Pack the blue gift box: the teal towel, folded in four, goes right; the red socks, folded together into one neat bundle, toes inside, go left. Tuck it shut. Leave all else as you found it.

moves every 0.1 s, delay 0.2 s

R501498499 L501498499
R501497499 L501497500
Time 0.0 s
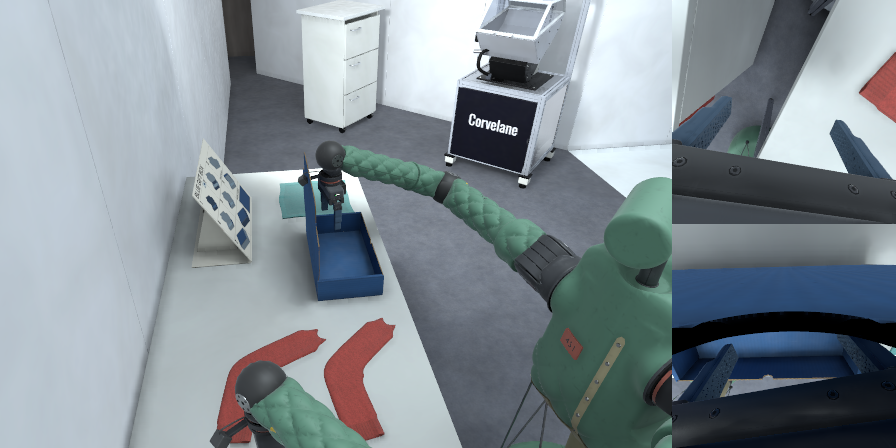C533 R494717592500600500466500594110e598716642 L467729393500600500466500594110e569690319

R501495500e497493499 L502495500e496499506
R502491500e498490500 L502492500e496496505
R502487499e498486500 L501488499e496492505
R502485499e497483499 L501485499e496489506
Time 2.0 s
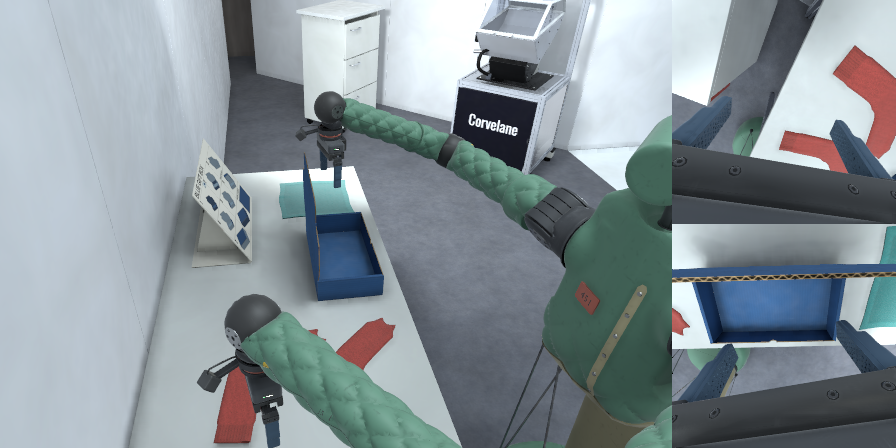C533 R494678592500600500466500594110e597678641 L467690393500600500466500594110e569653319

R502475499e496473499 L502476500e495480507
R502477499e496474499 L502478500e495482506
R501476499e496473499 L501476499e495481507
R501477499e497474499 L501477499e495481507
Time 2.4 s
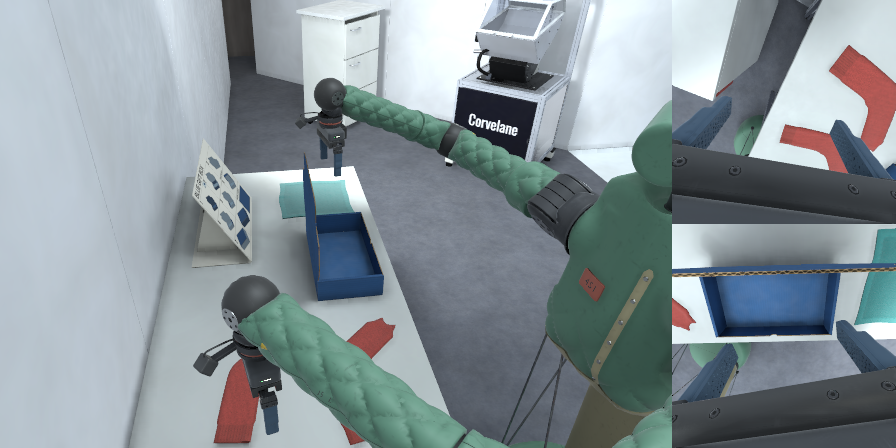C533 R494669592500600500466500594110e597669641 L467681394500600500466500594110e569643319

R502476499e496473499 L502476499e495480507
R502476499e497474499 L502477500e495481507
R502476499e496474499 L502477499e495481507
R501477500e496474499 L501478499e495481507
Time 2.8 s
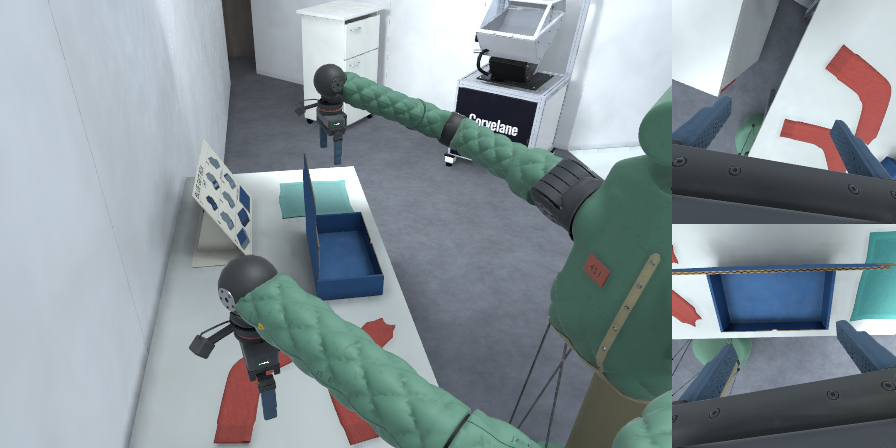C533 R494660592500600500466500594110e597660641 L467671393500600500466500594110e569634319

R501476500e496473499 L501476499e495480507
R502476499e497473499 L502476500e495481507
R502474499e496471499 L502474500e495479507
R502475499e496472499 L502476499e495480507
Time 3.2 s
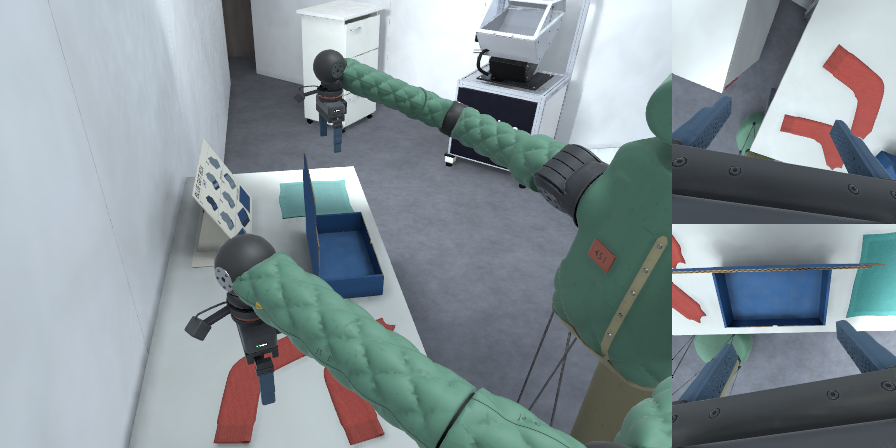C533 R494650592500600500466500594110e597650641 L467662393500600500466500594110e569624319

R502475499e496471499 L502475499e495479507
R502475499e496472499 L502476499e495479507
R502475499e496472499 L501476499e494479508
R501474499e496471499 L501475499e494479508
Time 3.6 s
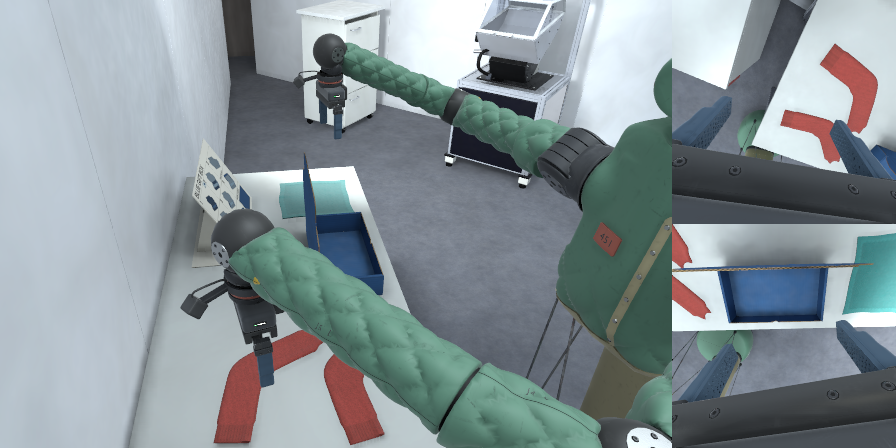C533 R494640592500600500466500594110e597640641 L467652393500600500466500594110e569614319

R501475499e496471499 L502475500e494479508
R502475499e496471499 L502475500e494479507
R502475499e496472499 L502475499e494480508
R502475499e496472499 L502476499e494480507
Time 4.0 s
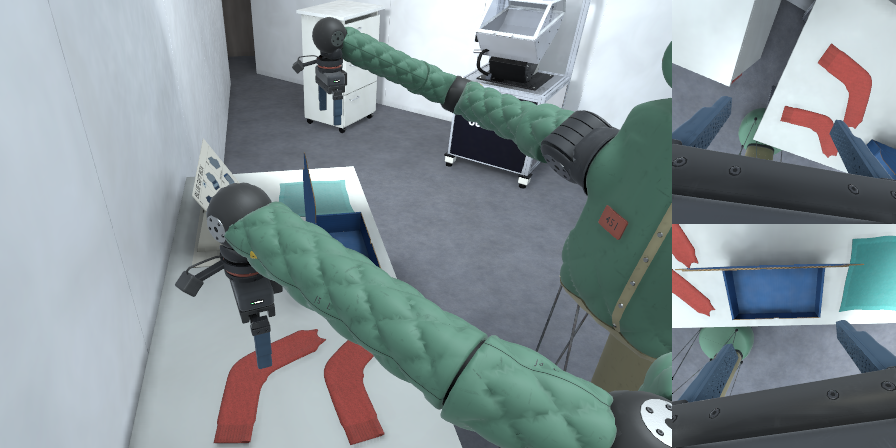C533 R494630592500600500466500594110e597630641 L467642394500600500466500594110e569604319

R502478499e497472500 L502479499e494481507
R502483499e498474500 L502483499e494483507
R502485499e497479500 L501485499e495487507
R502488500e496484499 L501489499e495492508
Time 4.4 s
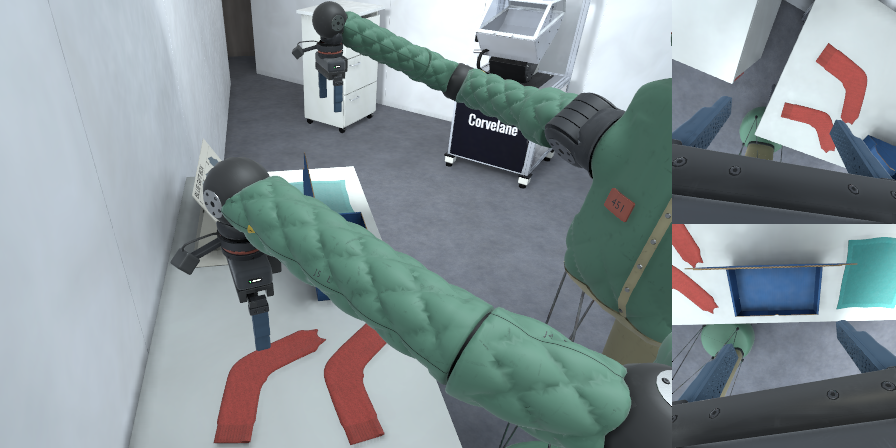C533 R494622592500600500466500594110e598621642 L467634393500600500466500594110e569595319

R502492500e495489499 L502492499
R501494499
hold
hold
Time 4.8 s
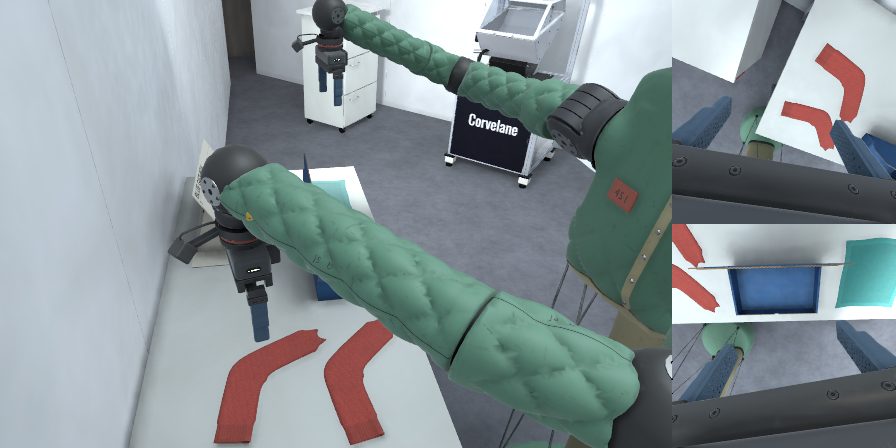C533 R494619592500600500466500594110e598618642 L467631393500600500466500594110e569592319

hold
hold
B500499500
B499497500
B499494499
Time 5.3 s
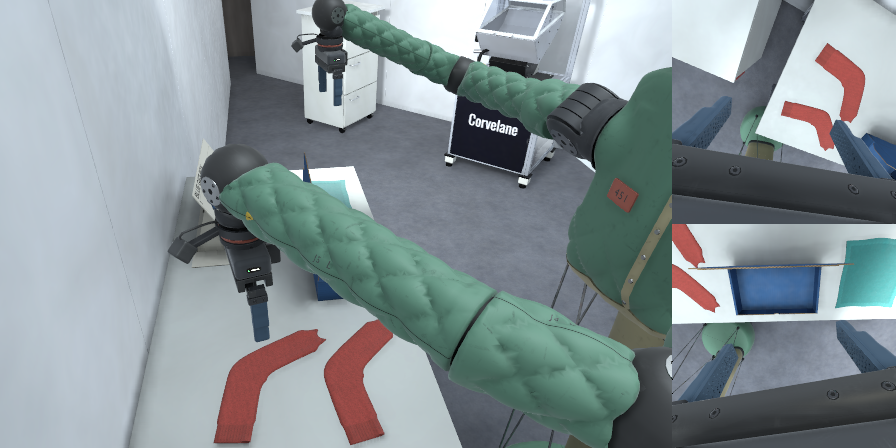C533 R494619592500600500466500594110e598618642 L467631393500600500466500594110e569592319

B499491499
B498489498
B498487498
L502498500 B497484498
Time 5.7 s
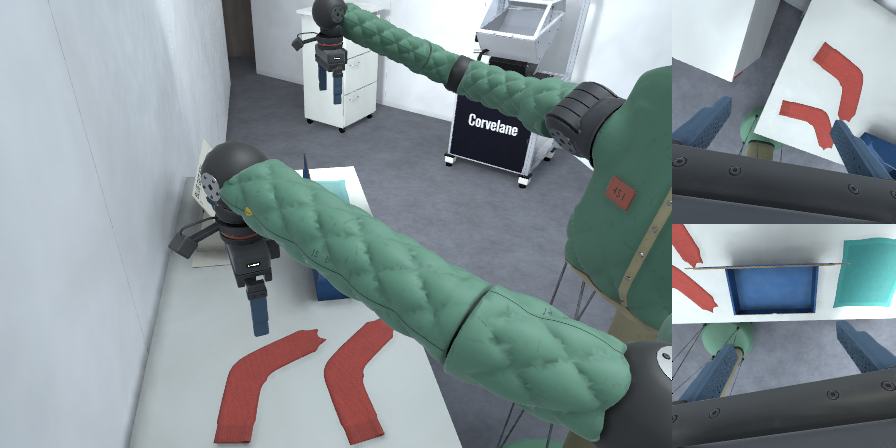C533 R494619595500600500467500594110e598618644 L466631396500600500467500594110e568592321

B497481498
B496479497
B496477497
B496475496
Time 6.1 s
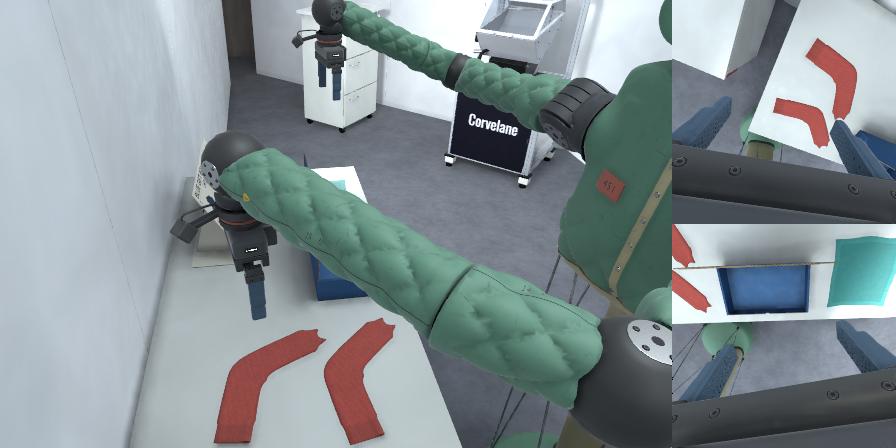C533 R494619604500600500467500594110e598618651 L464631405500600500467500594110e566592329

B496472496
B495471496
B494468496
B494466495
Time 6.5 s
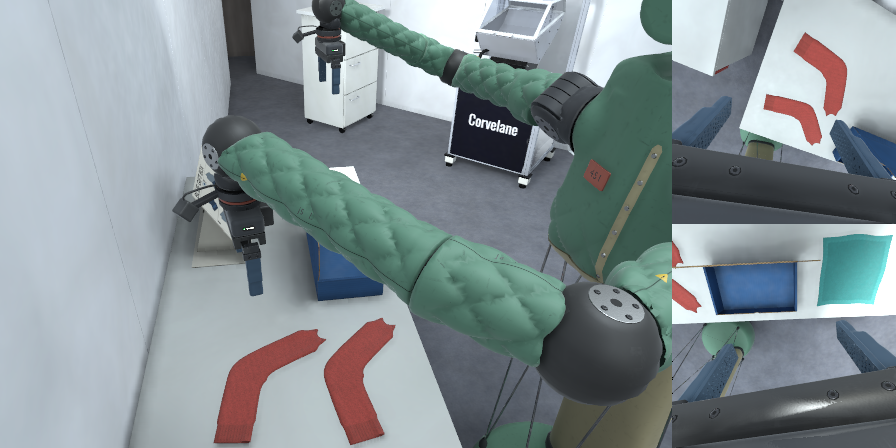C533 R493619619500600500468500595110e598618666 L461631421500600500468500595110e562592344

B494464495
B494463495
B493460495
B493459494
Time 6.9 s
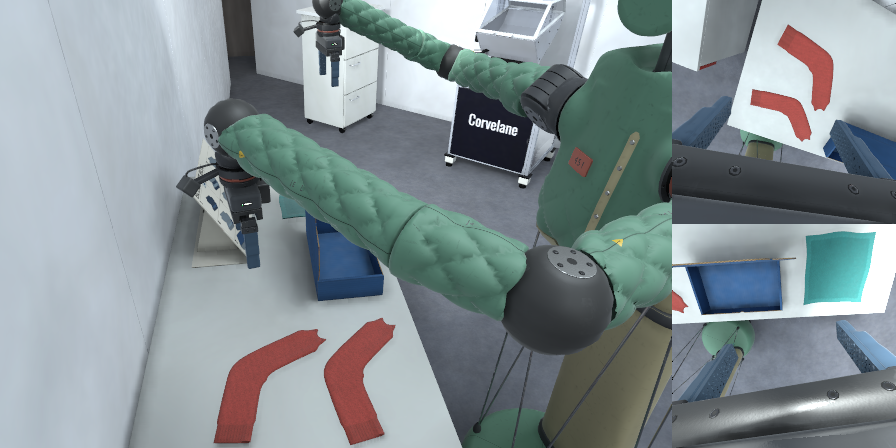C533 R493619636500600500470500595110e598618682 L458631439500600500470500595110e558592361

B493458494
B493457494
B492455494
B492455493
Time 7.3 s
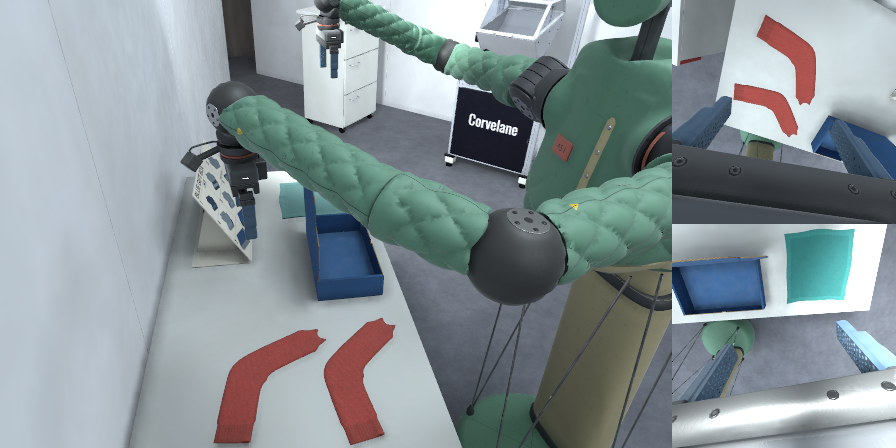C533 R493619657500600500471500596110e599618701 L455631461500600500471500596110e553592381

B492454493
B492453494
B492452494
B492452493
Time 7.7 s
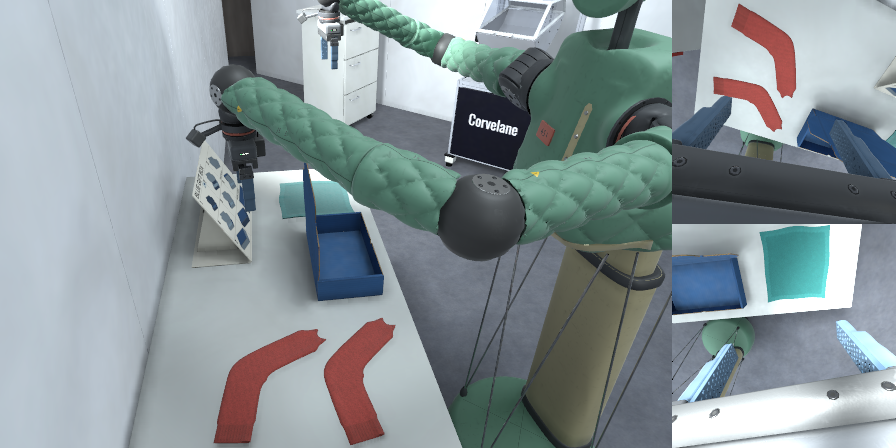C533 R493619681500600500473500596110e600618723 L451631485500600500473500596110e548592403

B492452493
B492451493
B491450493
B491451493
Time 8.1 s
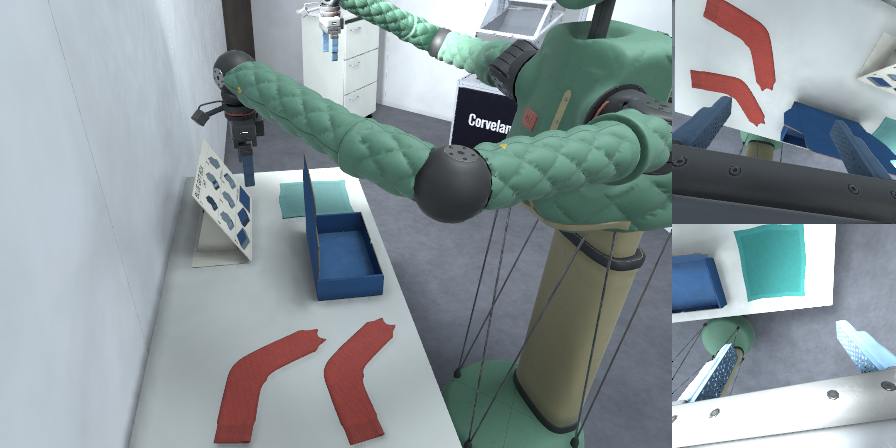C533 R494619705500600500475500597110e602618745 L448631510500600500475500597110e543592427

B491450493
B492452494
B492451493
B492451493
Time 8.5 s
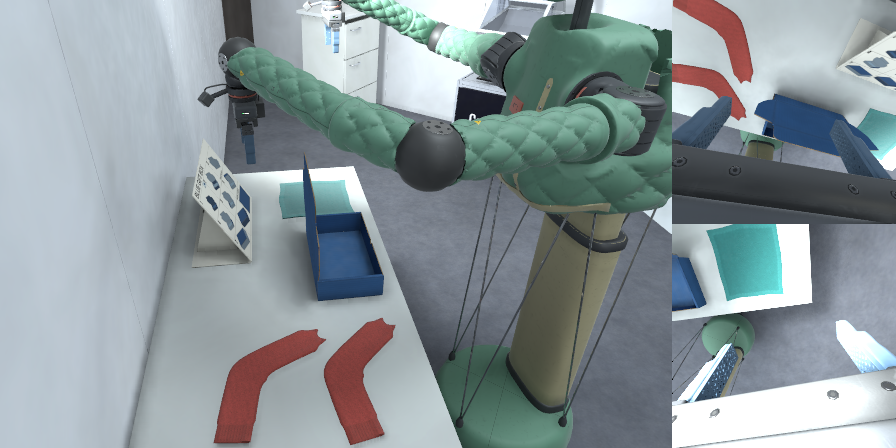C533 R496619730500600500477500597110e604618768 L446630536500600500477500597110e539592450

B492453494
B492453494
B492453493
B492454493
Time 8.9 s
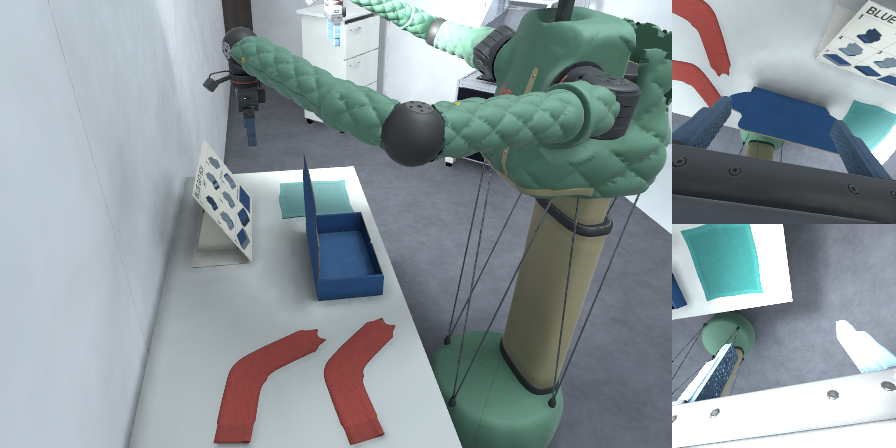C533 R497619751500600500479500598110e606618784 L444631558500600500479500598110e536592468

B493457494
B493458494
B493459494
B493460495
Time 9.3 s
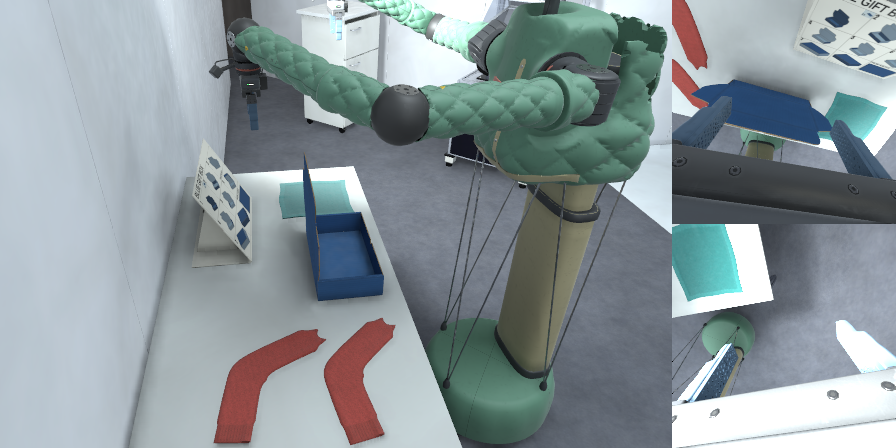C533 R499619774500600500481500598110e609618805 L442630582500600500481500598110e533592490

B493462495
B494462495
B494464495
B494468496
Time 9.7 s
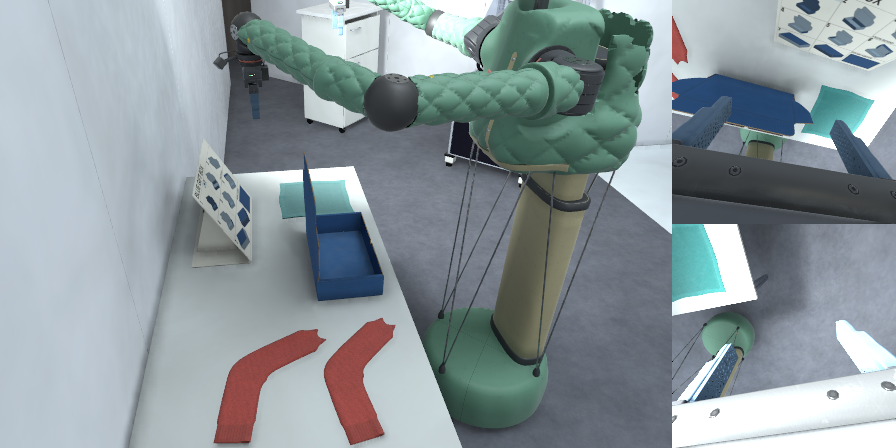C533 R502619796500600500483500598110e612618827 L441631604500600500482500598110e530592514

B495470496
B496472496
B496473496
B496475497
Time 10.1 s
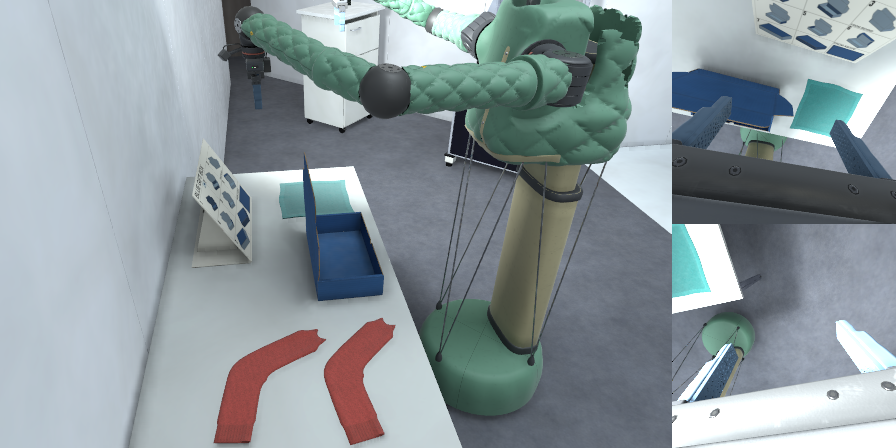C533 R503619811500600500484500599110e614618841 L441631621500600500484500599110e528592529

B496478497
B496481497
B497483497
B498485498
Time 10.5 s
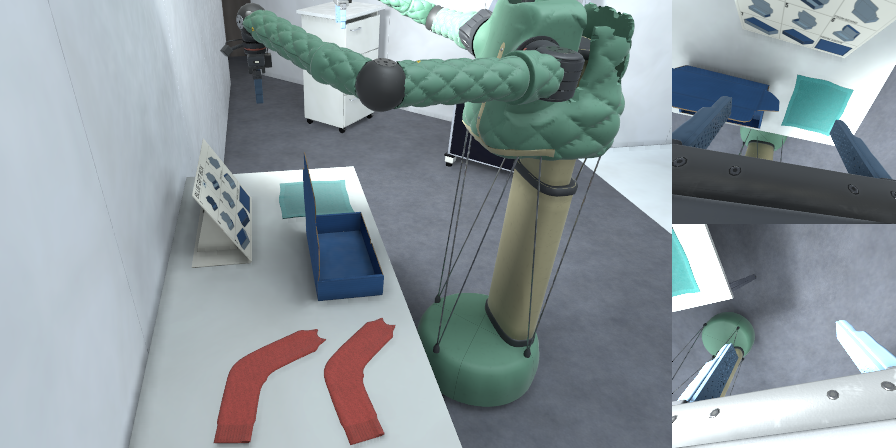C533 R505619823500600500485500599110e616618852 L440631633500600500485500599110e527592540

B498487499
B498490499
B499493499
B499495499
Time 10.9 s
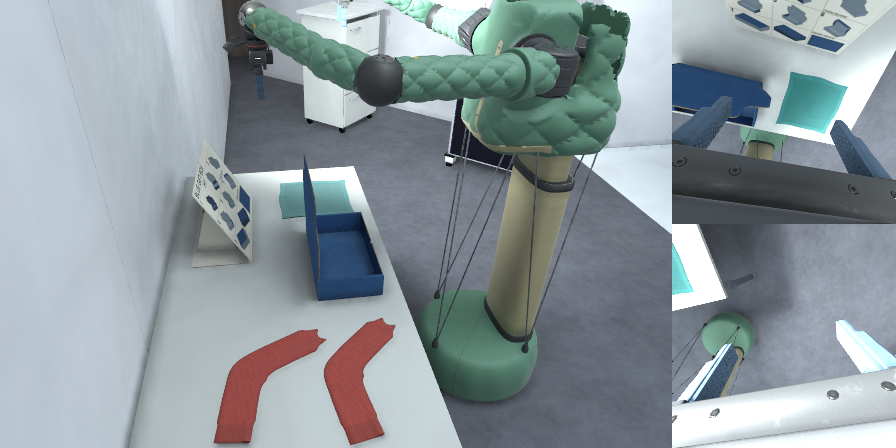C533 R506619828500600500485500599110e617618856 L440631639500600500485500599110e527592545

hold
hold
hold
hold
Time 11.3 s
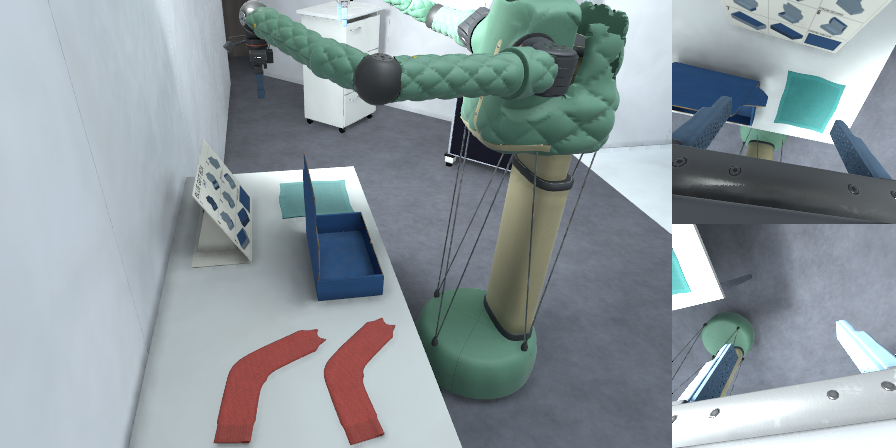C533 R506619831500600500485500599110e617618859 L440631641500600500485500599110e526592548

hold
hold
hold
hold
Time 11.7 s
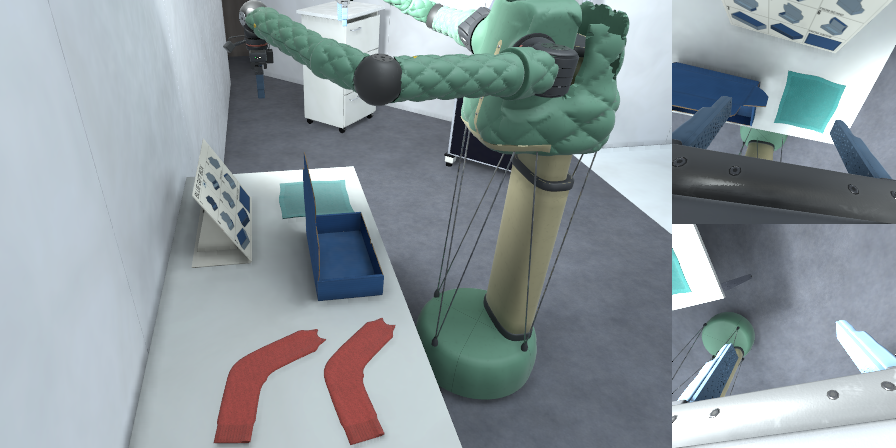C533 R506619830500600500485500599110e618618859 L440631641500600500485500599110e526592548

hold
hold
hold
R502499499
R501500500
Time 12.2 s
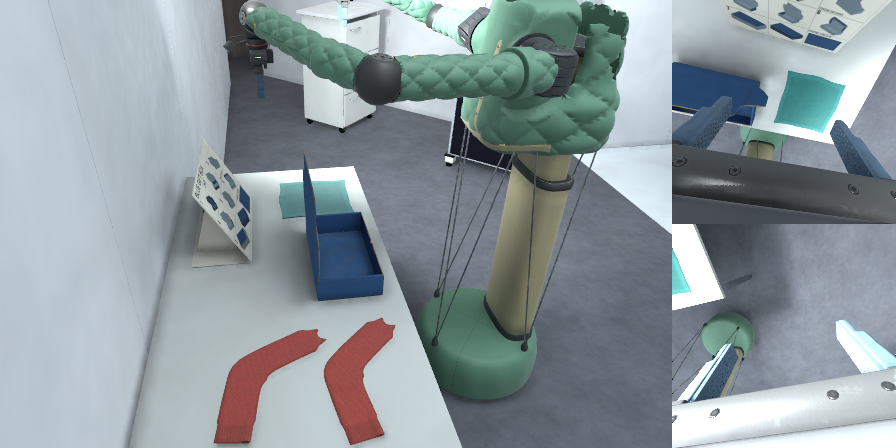C533 R506619830500600500485500599110e618618859 L440631641500600500485500599110e526592548

R501502500500501500500
R501503499499501500500
R501504499499501500500
R501506500499501500500
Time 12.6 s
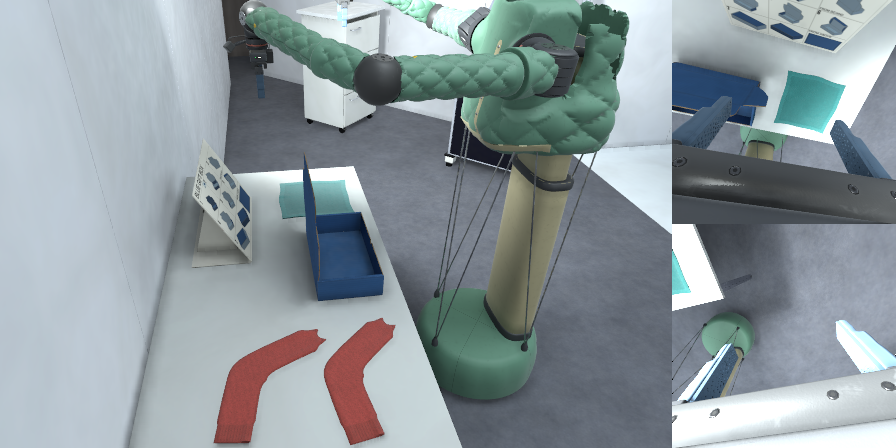C533 R506620831500600500486500599110e618618859 L440631641500600500485500599110e526592548

R501508500499502500500e495503499
R500509500498502499500
R499510500498502499500
R500513500498502499500e495503499
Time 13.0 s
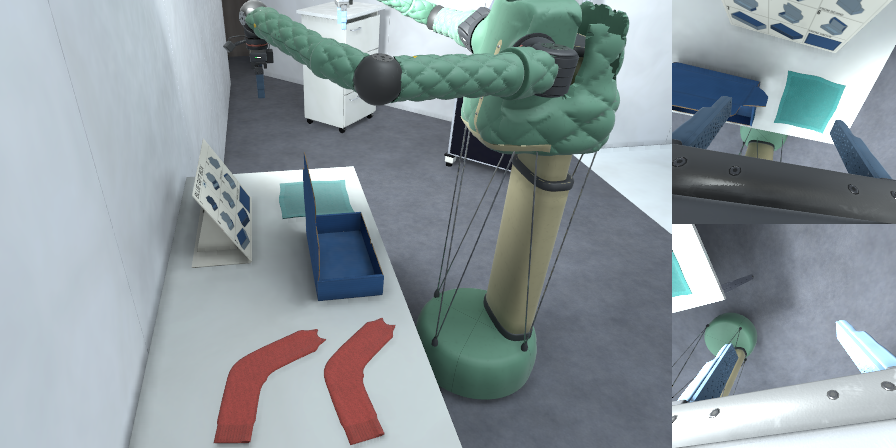C533 R506624831501600498488502599110e618621859 L440631641500600500485500599110e526592548

R500514499498502500500
R499515499498502500500
R499517498497503499500e495503499
R498519498497503499500e493508498
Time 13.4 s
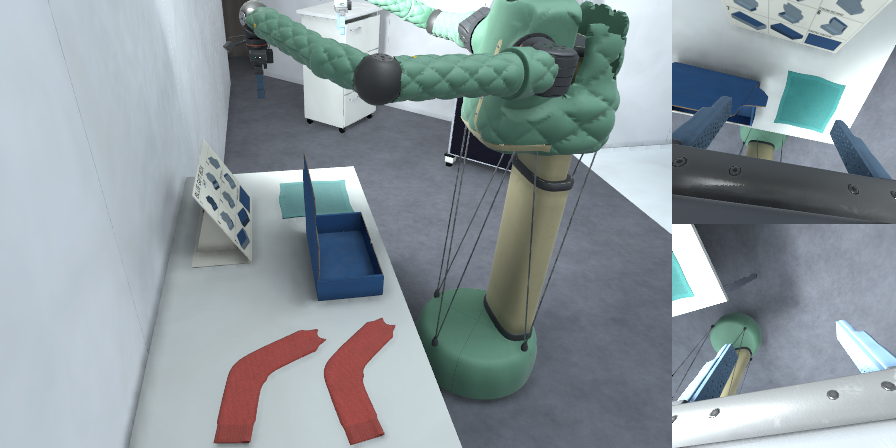C533 R505630832502600495491505599110e619624858 L440631641500600500485500599110e526592548

R497520497497503499500e493508498
R497522496497503499500e496504499
R497523495497503499500e494506498
R497524494496503499500e495507498
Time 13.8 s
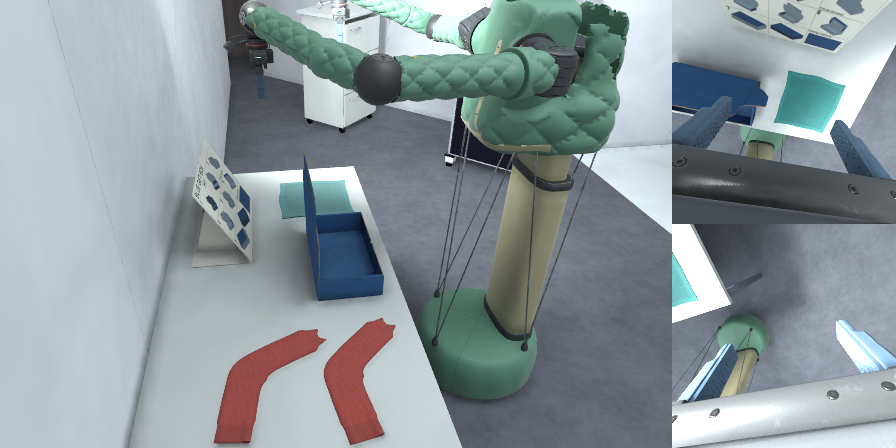C533 R503639831503599490496510599110e618630857 L440631641500600500485500599110e526592548

R496525492496503499500e492509497
R495527491497503499500e491509497
R494528489496503499500e490508497
R493529487496503498500e489507497
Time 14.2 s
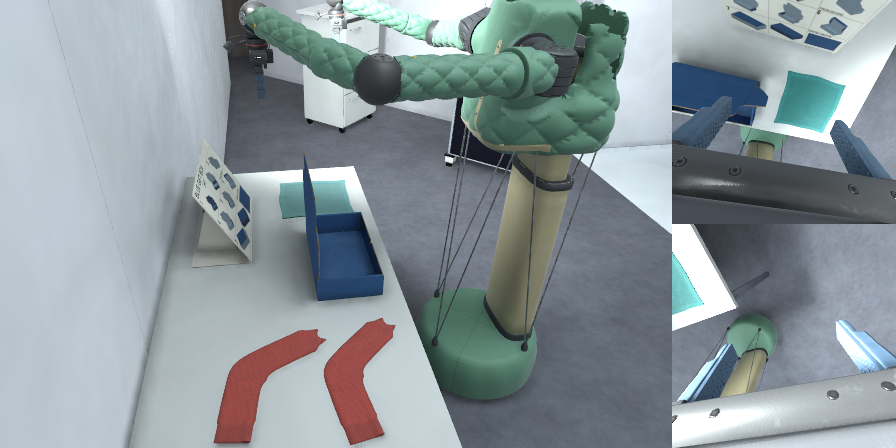C533 R501650829505599485501515599110e617638855 L440631641500600500485500599110e526592548

R493529485496502498500e487509496
R492530483496502499500e487511495
R492531481496503499500e486512494
R491531479496502498500e484513493
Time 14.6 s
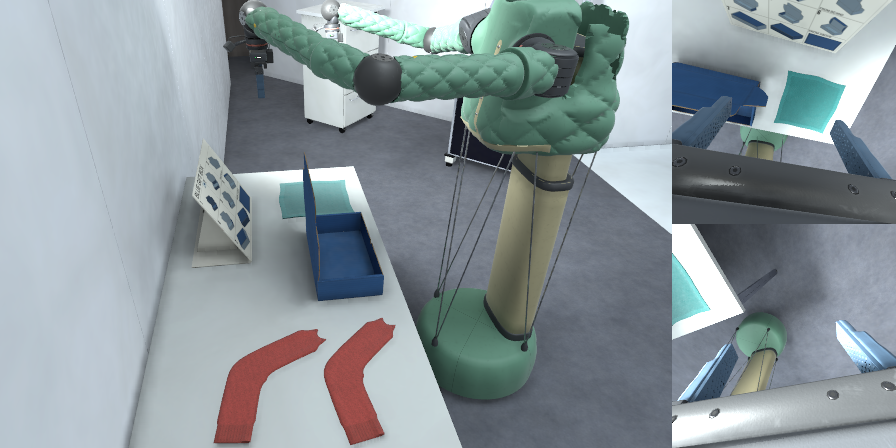C533 R497664823507597479505521598110e614645853 L440631641500600500485500599110e526592548

R490533476496502498500e481514492
R489534473496502498500e480515491
R488533471497502498500e479516490
R487533469497502499500
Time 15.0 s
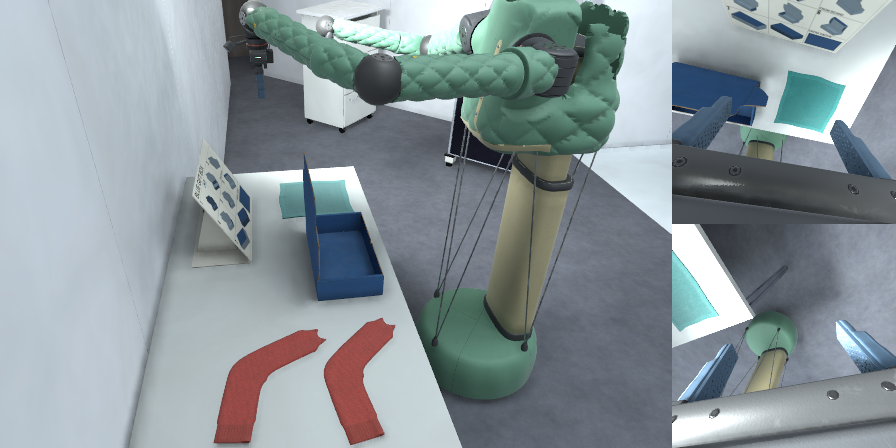C533 R492679814509596473509526596110e609652850 L440631641500600500485500599110e526592548

R487532467497502499500
R487532464497502498500e474522484
R486532460497501498500e472521483
R485530458498501499500e471521481
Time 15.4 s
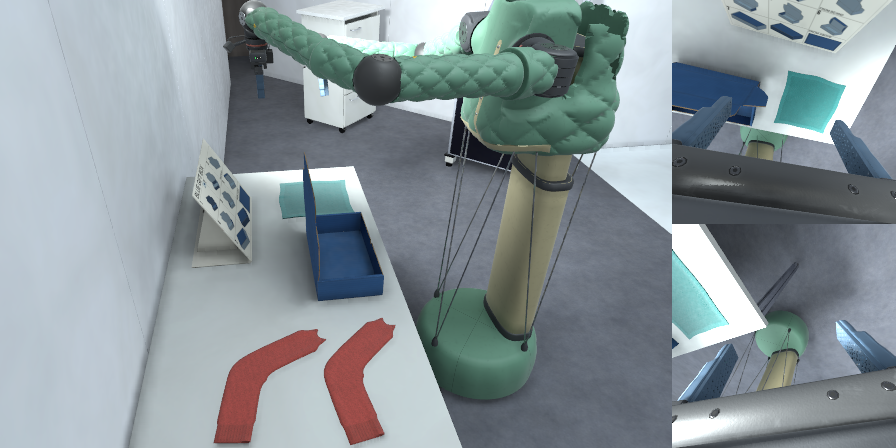C533 R486694801511594468513530594110e602659845 L440631641500600500485500599110e526592548

R485529457498501499500e470521480
R485528455498500499500e469520479
R486526453e468520478
R486523452499499500500e467517477
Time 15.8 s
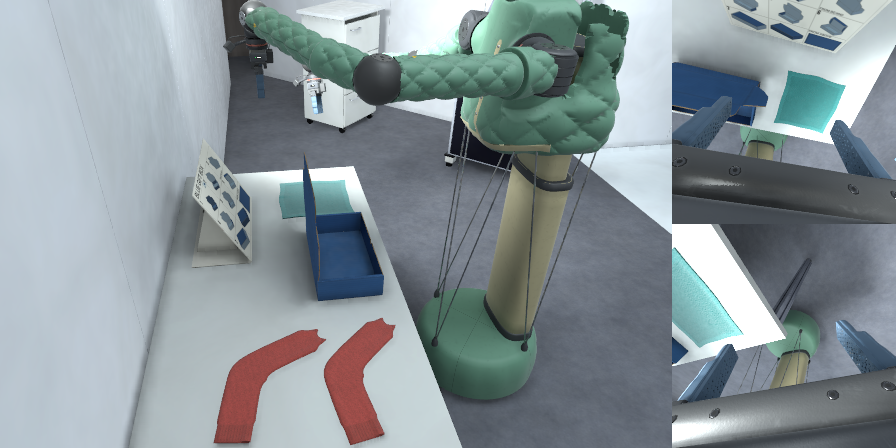C533 R479708783514593465515533593110e591666838 L440631641500600500485500599110e526592548

R487521451499499499500e466515476
R488519452500499500500e466513476
R489519450501498500500e465512475
R489516451501498500500e465509475
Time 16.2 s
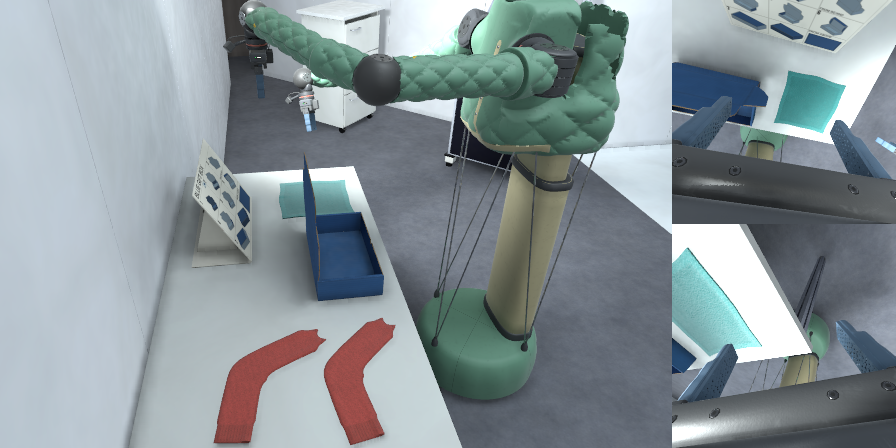C533 R472719762516592464514534593110e579671831 L440631641500600500485500599110e526592548

R489514452501498500500e465506475
R490513453501498501500e466505475
R491512453502498501500e465503474
R492510454502498501500e466501474
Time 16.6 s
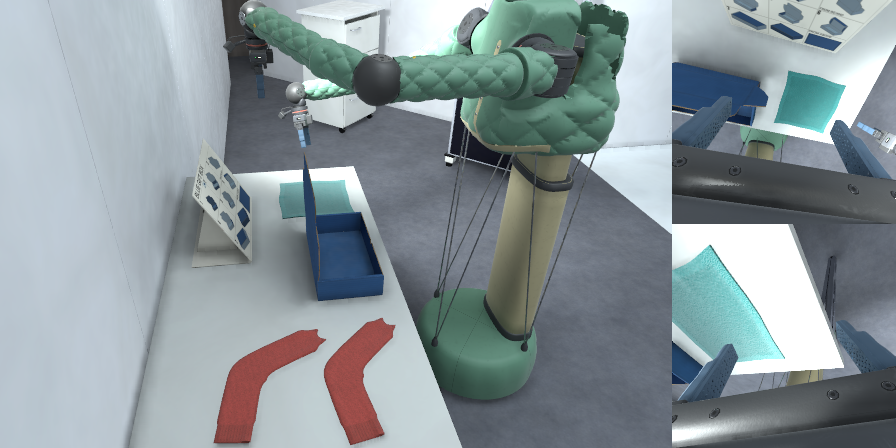C533 R468726744518592466512532594110e570672824 L440631641500600500485500599110e526592548

R493508456502497502500e466499474
R493508459503497502500e467498474
R494507462504497502500e467496474
R494506462503497502500e468494474
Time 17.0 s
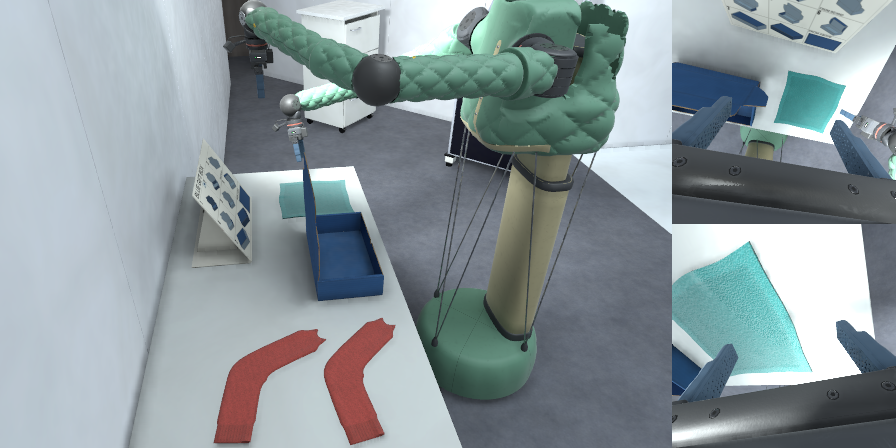C533 R463732723517594470507529595110e554671814 L440631641500600500485500599110e526592548

R494505465503497502500e470493475
R495504468504498503500e471492476
R495503471504498503500e472491476
R495503473504497503500e473490476
